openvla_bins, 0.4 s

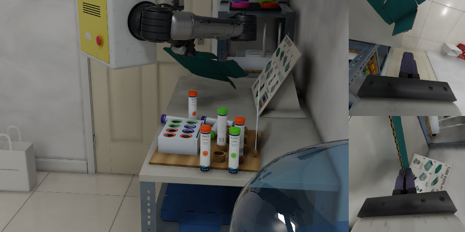R 75 -277 2108, 50 38 78, 44 -89 15, 2. L -2 -461 2320, 0 94 34, -100 -3 8, 0. Base. Camera 1528, 0 -94 -34

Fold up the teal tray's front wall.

147 122 127 123 172 163 1 128 128 128 128 128 128 0 128 128 128
